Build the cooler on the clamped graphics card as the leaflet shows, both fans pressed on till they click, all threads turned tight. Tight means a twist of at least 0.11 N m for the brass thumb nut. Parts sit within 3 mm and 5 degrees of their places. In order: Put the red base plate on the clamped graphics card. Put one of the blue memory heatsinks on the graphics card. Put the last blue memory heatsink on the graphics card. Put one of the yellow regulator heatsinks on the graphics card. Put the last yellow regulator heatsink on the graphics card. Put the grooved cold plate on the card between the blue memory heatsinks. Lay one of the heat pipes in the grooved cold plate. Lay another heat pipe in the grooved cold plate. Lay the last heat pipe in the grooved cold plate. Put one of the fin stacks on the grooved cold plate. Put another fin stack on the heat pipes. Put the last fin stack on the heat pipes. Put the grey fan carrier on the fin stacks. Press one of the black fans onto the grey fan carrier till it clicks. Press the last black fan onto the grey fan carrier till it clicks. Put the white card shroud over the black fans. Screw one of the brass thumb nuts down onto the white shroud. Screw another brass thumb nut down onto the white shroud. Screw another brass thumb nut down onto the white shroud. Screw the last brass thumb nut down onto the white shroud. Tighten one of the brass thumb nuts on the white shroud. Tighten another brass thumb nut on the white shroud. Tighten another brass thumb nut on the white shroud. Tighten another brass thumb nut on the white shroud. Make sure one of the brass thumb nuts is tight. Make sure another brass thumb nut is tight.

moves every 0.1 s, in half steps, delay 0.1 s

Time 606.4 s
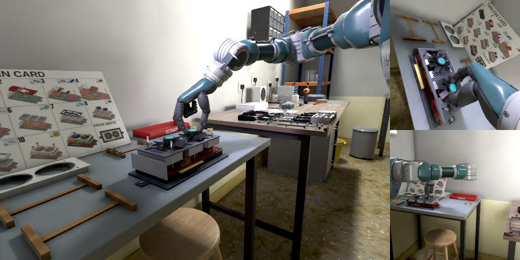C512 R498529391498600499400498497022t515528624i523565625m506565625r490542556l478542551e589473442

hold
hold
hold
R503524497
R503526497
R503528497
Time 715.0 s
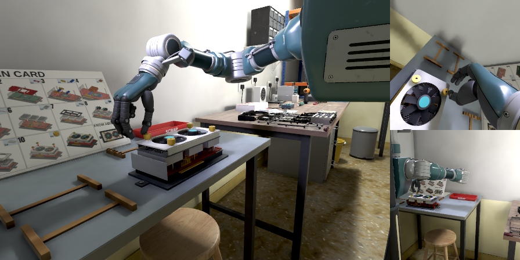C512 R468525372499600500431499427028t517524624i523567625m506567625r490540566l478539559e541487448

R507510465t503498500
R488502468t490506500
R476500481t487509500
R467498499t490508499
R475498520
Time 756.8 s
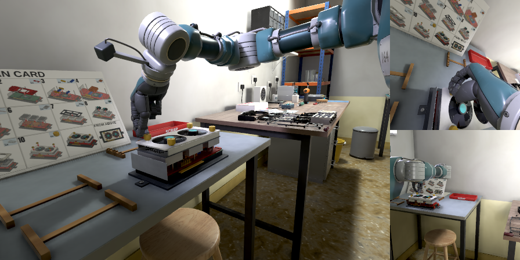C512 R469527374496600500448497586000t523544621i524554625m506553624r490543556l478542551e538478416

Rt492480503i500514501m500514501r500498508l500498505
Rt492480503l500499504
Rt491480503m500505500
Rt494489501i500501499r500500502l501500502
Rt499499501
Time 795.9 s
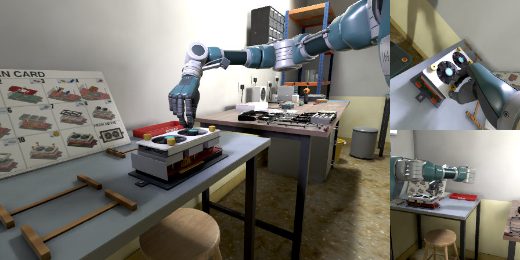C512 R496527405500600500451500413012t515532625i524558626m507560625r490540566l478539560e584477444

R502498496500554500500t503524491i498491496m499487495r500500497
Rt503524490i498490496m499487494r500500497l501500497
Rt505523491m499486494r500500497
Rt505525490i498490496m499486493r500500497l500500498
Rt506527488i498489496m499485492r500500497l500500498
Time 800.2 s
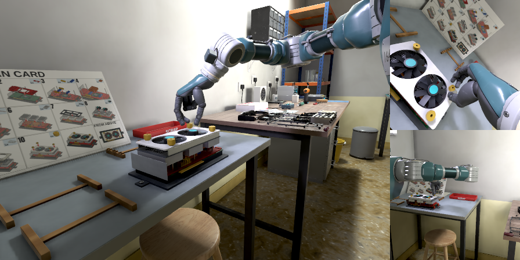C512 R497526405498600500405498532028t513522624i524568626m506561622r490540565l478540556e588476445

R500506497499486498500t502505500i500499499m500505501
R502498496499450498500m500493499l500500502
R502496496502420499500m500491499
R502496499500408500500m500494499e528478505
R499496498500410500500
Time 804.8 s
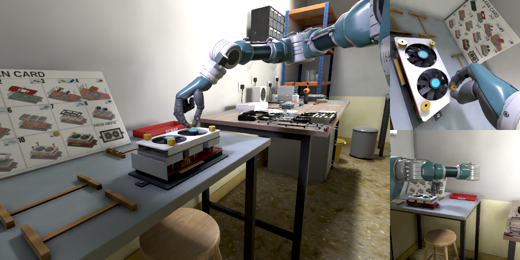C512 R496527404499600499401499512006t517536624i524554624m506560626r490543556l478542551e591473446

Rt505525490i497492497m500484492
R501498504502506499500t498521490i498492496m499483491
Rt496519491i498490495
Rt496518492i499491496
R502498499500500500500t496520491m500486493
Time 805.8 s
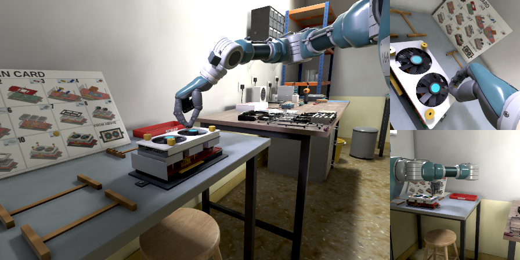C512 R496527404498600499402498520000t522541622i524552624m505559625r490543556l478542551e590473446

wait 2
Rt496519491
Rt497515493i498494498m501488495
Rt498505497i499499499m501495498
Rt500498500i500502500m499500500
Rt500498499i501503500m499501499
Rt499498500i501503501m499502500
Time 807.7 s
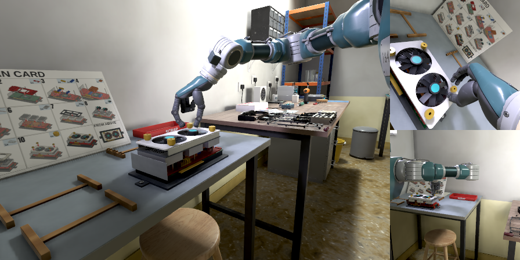C512 R496526404499600500402499521027t515526624i524568625m506568625r490540564l478539558e589472446

R510478496500478500500
R514486488500468500500
R517490483500464500500
R521492482500462500500
R521494482500462500500
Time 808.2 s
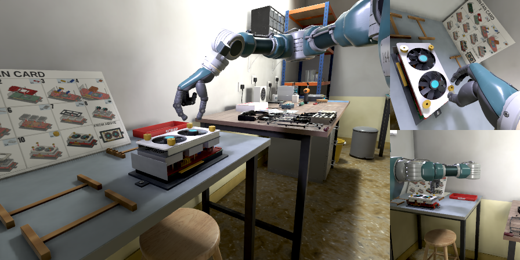C512 R499521403499600500400499498027t515526624i524568625m506568625r490540566l479539559e595470446

R521496482500462500500
R520496483500462500500
R521496482500462500500e517494501
R521498482500462500500e514494501
R521498482500462500500e511496501
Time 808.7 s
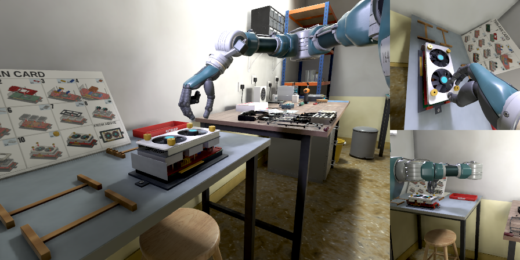C512 R504520399499600500406499466027t515526624i524568625m506568625r490540566l479539559e599469447

R520500483500462500500
R520500483500462500500
R521504482499462498500
R520508483499462498500
R518512484500462500500
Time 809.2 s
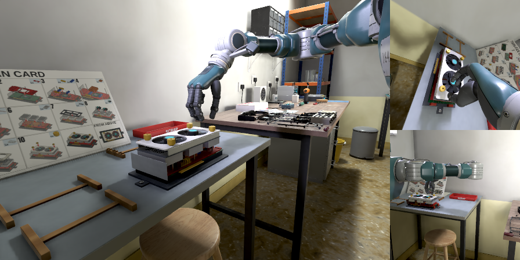C512 R509521395500600500422499437027t515526624i524568625m506568625r490540566l479539559e600470447

R515516487500462500500
R512518489500462500500
R509520492500466500500
R505518493500470500500
R502514496502478499500
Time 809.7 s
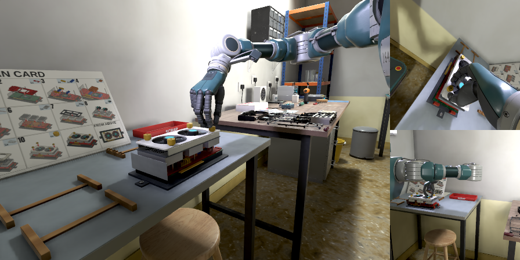C512 R512525393500600500445499416027t515526624i524568625m506568625r490540566l479539559e597473446

R500510497502486499500
R502504499501494502500
hold
hold
hold
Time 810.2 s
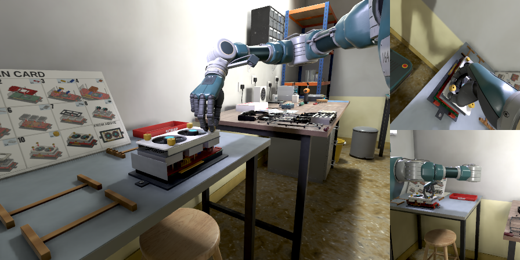C512 R512527393499600500453500412027t515526624i524568625m506568625r490540566l479539559e596474446

R500500497t500502500i500499500m500498500
Rt500504500i500496500m500495500
Rt500504500m500495500
R500500497t500504500i500496500m500495500
Rt500504500i500496500m500495500
R500500497500504500500i500496500m500495500
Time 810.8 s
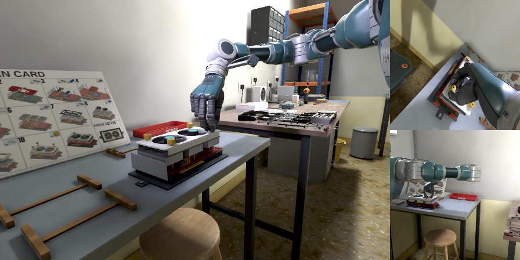C512 R512527393499600500453500412017t515531624i524563625m506561625r490540566l479539559e595474446

R502500496500524500500t500504500i500496500m500496500e514490501
R502500496500548500500t500499500i500496500m500500499
R502498496500568500500t500501499i499501500m500498499
R502498496500576500500t501512496i499497498m500493497r500500499l500500499
R500496497500554500500t502522492i498492497m499488495r500500497l500500497
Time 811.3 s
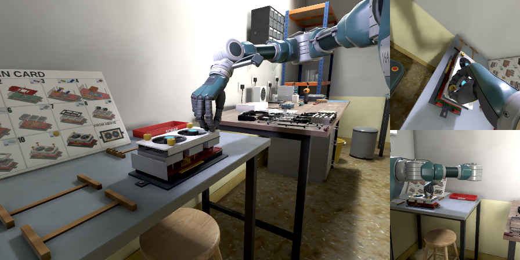C512 R512527392500600500426500433012t515532624i524559625m506559625r490540566l479539559e601472447

R500498497498524501500t504529488i498487495m499485492
Rt504521492i498492497m499487494r500500497
R499498498500502500500t504522492r500500497l501501498
Rt504525490i498492497m499486493l501501498
Rt505527488i498490496m499485492r500500497l501501498
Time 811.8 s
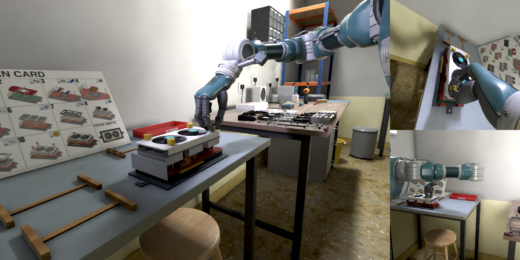C512 R512527392500600499415499447009t514534624i523557624m506558625r490540561l479540555e603472447

Rl500500498
R499498498501512502500r500501497l500500498
R499498498501538502500l500500498
R499496498501548502500
R497496500500534500500t501525489r500501498l500501499
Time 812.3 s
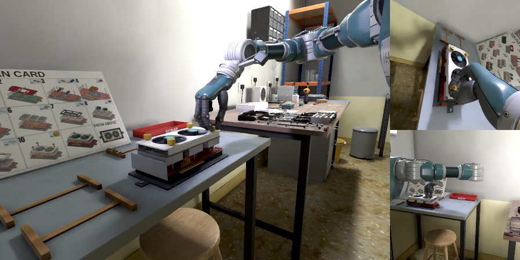C512 R512527392499600499408499461006t517536623i523556624m503558625r490541558l479540552e603472447

hold
Rt499524490m502485493l500501499
Rr499501499
R498498501501504502500
R500498500502524499500t498525489i499492497
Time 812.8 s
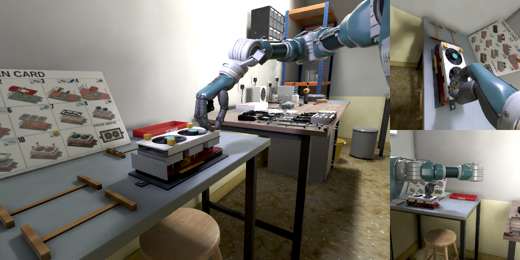C512 R512527392499600499405499470007t518535623i523556624m507558625r490542556l478542551e603472447

R500498500502548499500e487498501
R498498501500542500500
R498498501501522502500
Ri498494497m498483491r500501500
hold
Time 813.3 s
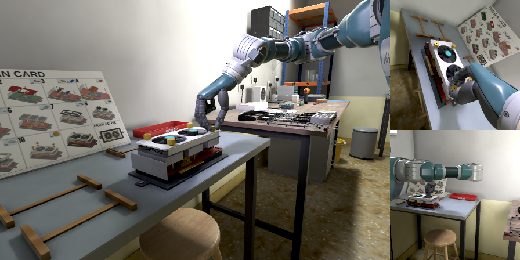C512 R512527392499600499400499494007t515535623i523555624m507559626r490542556l478542551e601472447

hold
R500498503500526500500
R500498503500550500500
R498498501500544500500
Ri499493498m498481490
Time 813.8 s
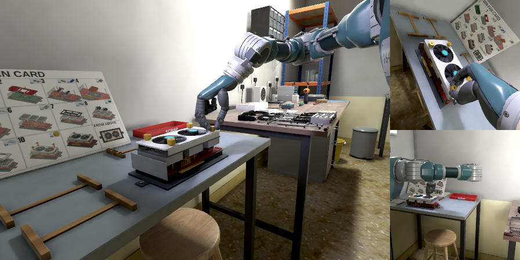C512 R512527392499600499401499514008t513535623i523555623m507560626r490543556l478542551e597474446

R500498503
Rt505526489i499495498
hold
R501498502502514499500
R501498502502540499500t505527489m494480489
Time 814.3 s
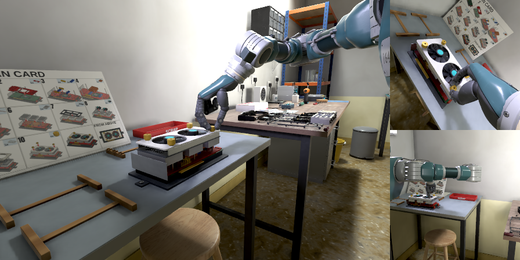C512 R512527392499600499402499518008t513534623i523555624m511560626r490543556l478542551e596474446

R500498500502568499500
R500498503502586499500e409516481
R500498503502596499500t507526489
R500500500502600499500e389504467
R501498502502582499500t509527489i499496499e411494469
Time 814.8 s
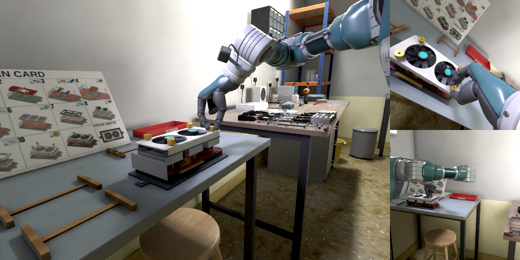C512 R512527392498600499431499573008t511534623i523555623m507559625r490543556l478542551e575478441

R501498502503546497500
R503498500t512527489
hold
hold
R500500497500500500500
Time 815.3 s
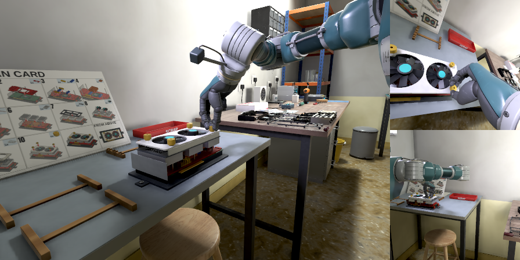C512 R511527392498600500455499589007t511534623i523555624m507559625r490543556l478542551e568477439

hold
Rt512527488i499496498m498480489
hold
R500500497500500500500
Rt512527488m500482490
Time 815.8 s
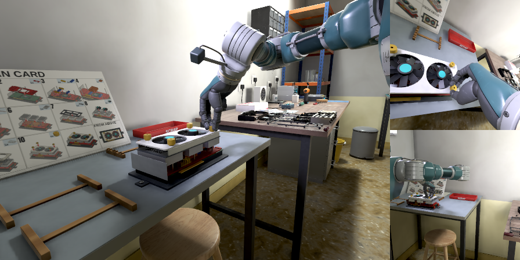C512 R511527392498600500454499589007t512535623i523555624m504558625r490543556l478542551e568477439

hold
hold
Rt509528488i498492497m495480488
hold
hold
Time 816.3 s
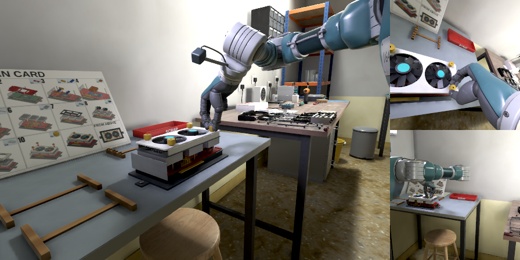C512 R512527392498600500455499589009t515534624i524557624m506558625r490543556l478542551e568477439

Ri498492497m500482490
Rt499517493i499496499m501486493
Rt496497501i500497499m501498499
Rt496489503i500499499m500504501
Rt496487503i500500499m500504501
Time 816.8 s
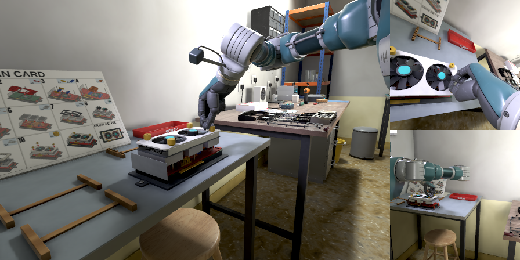C512 R511527393497600500455499589000t525547620i524557624m504556624r490543556l478542551e568477439

Rt496488503i500501499m500504500
Rt497492502i500503501m500502500
Rt498492502i500506501m500505500r500499501l500499501
Rt496492501i500507501m501507500r500500503
Rt496494501i500507501m502506500r500498506l501498505
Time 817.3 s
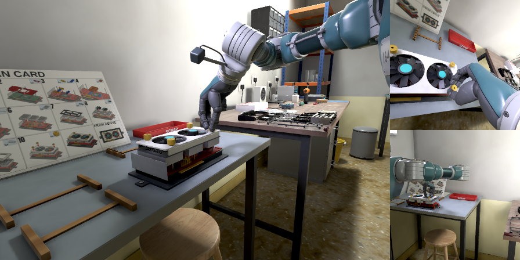C512 R511527392498600500454499589016t520531624i524561624m504564625r490542557l478541551e568477439

Rt496497501r500499503l501499504
R502498499502494499500i500503501r500497504
R503496500500458497500t498499500r500498504l501499503e543476518
R504496502500420497500i500501500
R504494502500396500500l500499502e618466538
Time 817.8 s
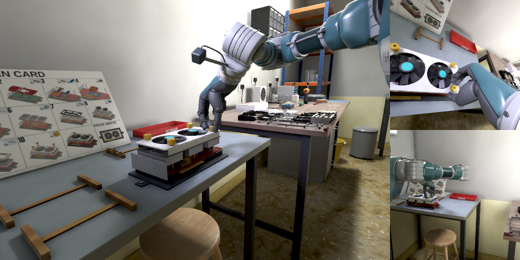C512 R511527392499600500440500580027t516526625i524567626m506568625r490539564l479539557e575474442

R504498499500390500500r500501501l500500502
R500498497498390501500r500501501
R500498497498392501500
R502498499500400503500e573480505
R502498499500408503500
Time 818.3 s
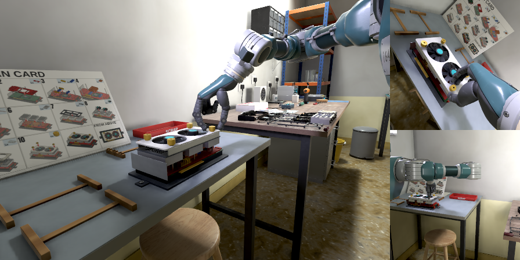C512 R512527392501600500400501501027t515526624i524568625m506568625r490540566l479539559e600469447

R500498497498414501500
R499498498498416501500
R499498498498418501500
R499498498498414501500
R500498497500410500500
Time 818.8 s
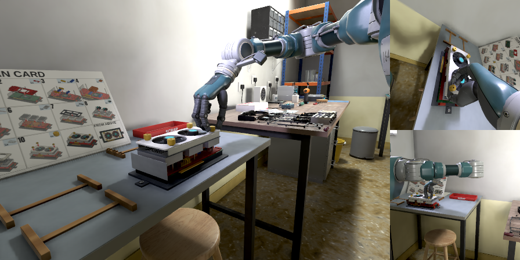C512 R512527393500600500425500434027t515526624i524568625m506568625r490540566l479539559e599468447

R502500496500412500500
R502500496500426500500
R503500497498448501500
R502500499498472501500
hold
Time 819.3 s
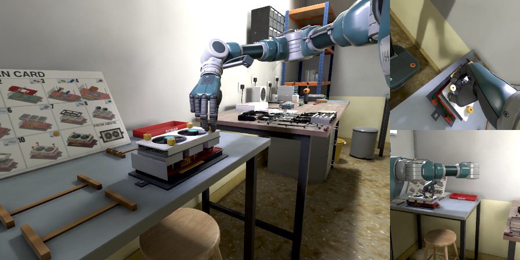C512 R512527393500600499476499403027t515526624i524568625m506568625r490540566l479539559e590471446

hold
hold
Rt500505500i500495500m501496500
R502500499502502499500
Ri500495500m500496500
Rt500504500i500495500m500496500
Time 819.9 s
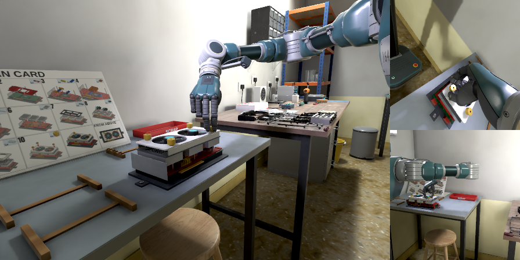C512 R512527393500600500477500403019t515530624i524563625m507565625r490540566l479539559e589471446

Rt500504500i500495500m500496500
R500500497501504502500t500504500i500495500m500496500
R500500497501524502500t500499500m500496500
R500498497500548500500i500500499m500495501
R500498497500570500500t501512496i499494498m500497498r500500499l500500499
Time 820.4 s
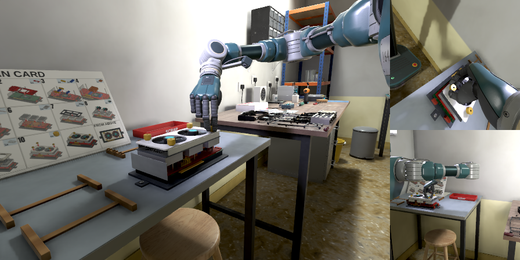C512 R512527393500600500467500406013t515531625i524558626m507560625r490540566l479539559e593471446

R500498497501578502500t502523492i498489496m499492495r500500497l500500498
R502498496501554502500t503530487i497485494m499487492l501500497
R500498494500524500500t503525490i497487495m499488494r500500497l501501497
R499498496t504518494i497491497m499491496r500500497
Rr500500497l501501498
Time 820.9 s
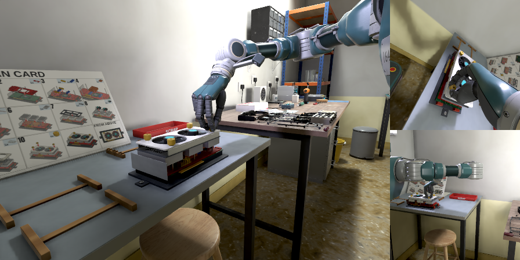C512 R512527393500600500431500428008t513535624i524556625m506559625r490540562l479539556e599469447

Rt505522492i497490496m500491496r500500497l500500498
R500498497500514500500t506526489i497487495m500489495l500500498
R499498498500540500500t506527488i497486494m500488494r500501497l500500498e517490501
R500498497501548502500l500501498
R499498498501530502500t508527488
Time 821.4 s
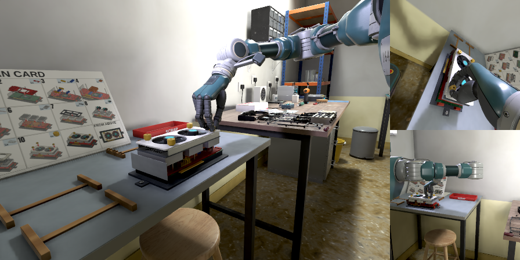C512 R512527392500600500420500440007t512535624i523556625m506559625r490541558l479540553e602468447

Rr500501499l500501499
hold
hold
R497498500500528500500t511527488r499501499l500501499
R497498500501550502500
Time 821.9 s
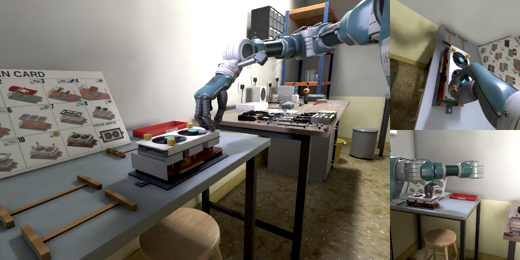C512 R512527392500600500413500451007t510535623i523555625m506559625r490542557l478541551e602468447

R497498500501544502500
hold
Rt514527488i498489495r500501500
hold
Rt516527488
R497498500500516500500
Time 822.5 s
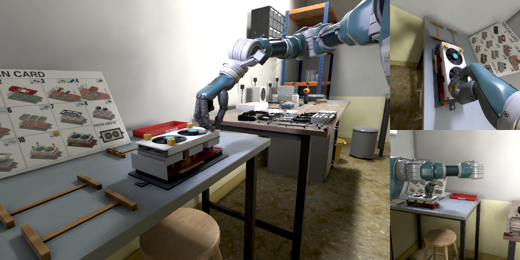C512 R512527392499600500405499468006t509536623i524554624m507560625r490543556l478542551e602469447

R498498501502542499500
R497498500501548502500
R497498500501532502500
Rt517527488i497489495
hold
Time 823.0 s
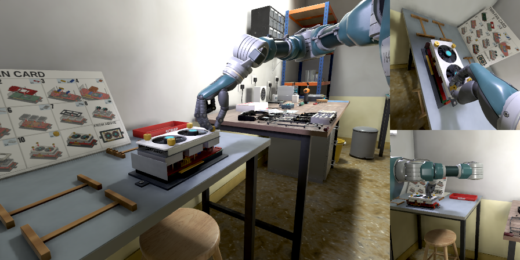C512 R512527392499600499400499492006t510536623i524554624m507560625r490543556l478542551e601470447

hold
R500500497500500500500
Rt518528487
hold
hold
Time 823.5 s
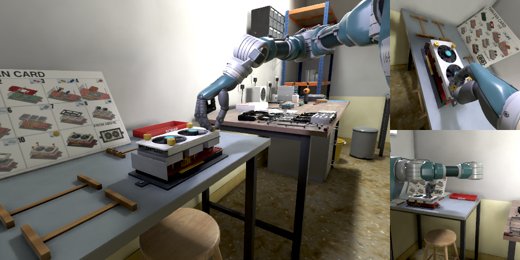C512 R512527392499600499400498492006t511535623i524554624m507560625r490543556l478542551e601470447

R500500497500500500500
Rt518528487i497488494
hold
hold
Rt505518493i497492497m499491496
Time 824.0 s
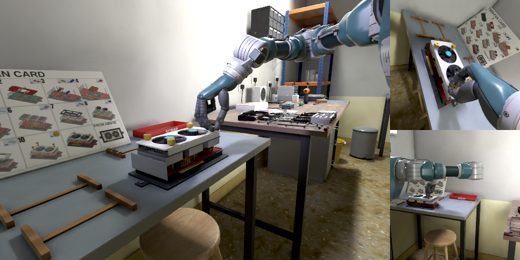C512 R511527392498600499400498492000t528549619i523553623m506557624r490543556l478542551e601470447

Rt489492503i500499500m500499500
Rt486484504i501503501m500504501
Rt486484504i501503501m501504501
R506502500t487485503i500503500m500504500
Rt491492501i500504500m500503500
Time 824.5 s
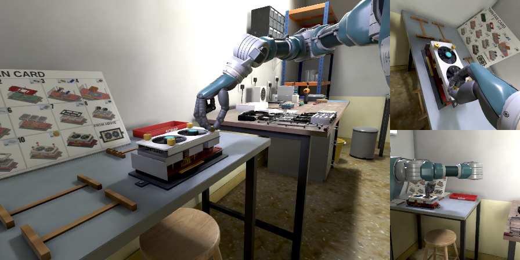C512 R512527392498600499400498492012t516533623i524557625m507562625r490543556l478542551e601470447

Rt496492500i501508500m500506500r500499502l500499501
Rt500493500i500510500m500507500r500498503l500498504
Rt501495501i500508501m500504500r500497505l501497504
Rt502498501m500501500r500499506l501499505
R500496497t501501501i499500500
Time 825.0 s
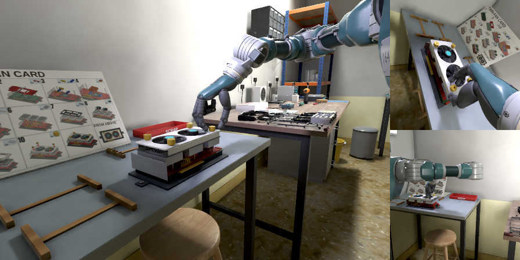C512 R512527392499600499400498492029t514525624i524569626m506568625r490540561l478539555e601470447

R499482498502498499500t501501501r500500504l500500503
R494466500504494499500i500499500r500500502
R482458492503484500500r500500502l500500502
R469460482500472500500r500500501
R451470474499464498500l501500501
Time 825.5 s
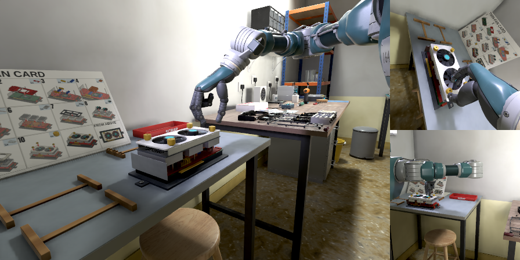C512 R509520391499600500402499482027t515526625i524568626m506568625r490541566l478539559e598467447

R440482470500460500500
R434492467500458500500
R436498466500458500500
R436502466500460500500
R436504466500460500500e425504481
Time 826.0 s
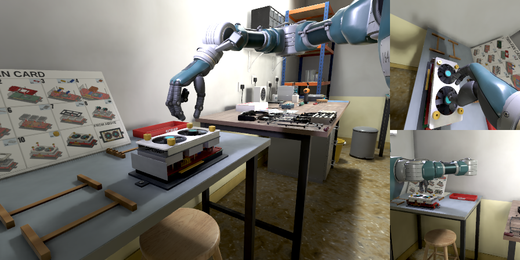C512 R493518383500600500414500449027t515526625i524568626m506568625r490540566l479539559e580466444

R434504467500460500500e424506477
R434506467500458500500e424514471
R437514467500458500500e426524467
R441518469500460503500e427528463
R451526474500464503500e436530463
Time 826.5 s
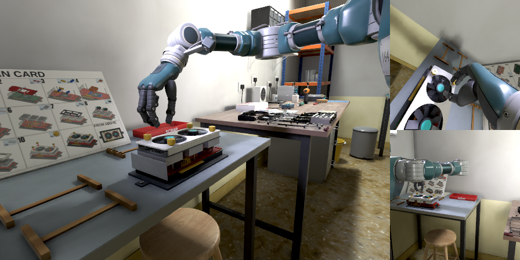C512 R477521376501600500437500422027t515526625i524568626m506568625r490540566l479539559e561470436

R462532480501468502500e450532467
R479530489500476500500e466524476
R492522494500484500500
hold
hold
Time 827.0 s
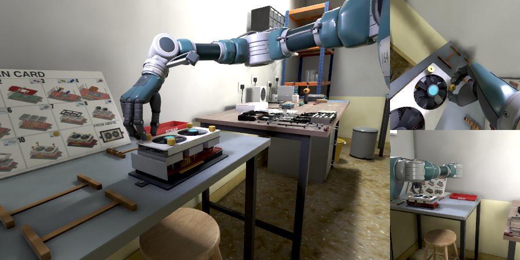C512 R472527374501600500453500412027t515526625i524568626m506568625r490540566l479539559e553475431

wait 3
R500500497t500502500i500499500
Rt500506500i500494500m500496500
hold
R503500497498500501500t500506500i500494500m500495500
Rt500505500i500494500m500495500
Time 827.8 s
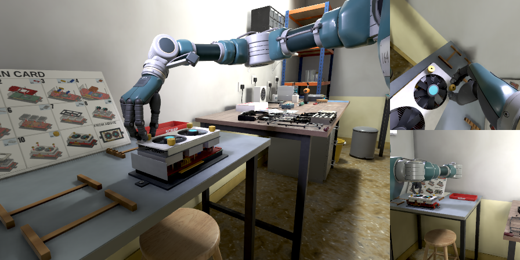C512 R471527374500600500452500412018t515531625i524562626m506565625r490540566l479539559e554475431

Rt500505500i500495500m500495500
R500498497500504500500t500502499m500495500
R499500496502524499500t501506498i499496498m500498499
R500500497502546499500t502518494i498491497m499494497r500500498l500500498
R500498497501564502500t503528489i497487495m499490495r500500497
